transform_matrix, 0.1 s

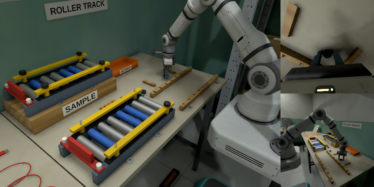R 615 -169 16, 0 0 -100, 64 -77 0, 39. Base. Camera -51 850 622, 55 -65 -52, -75 -66 2
matrix: 0.769 0.639 0.000 0.615 0.639 -0.769 0.005 -0.169 0.003 -0.004 -1.000 0.016; gripper: 0.039
base: 0.000 0.000 0.000

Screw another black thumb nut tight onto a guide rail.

matrix: 0.769 0.639 0.000 0.616 0.639 -0.769 0.005 -0.169 0.003 -0.004 -1.000 0.016; gripper: 0.019
base: 0.000 0.000 0.001
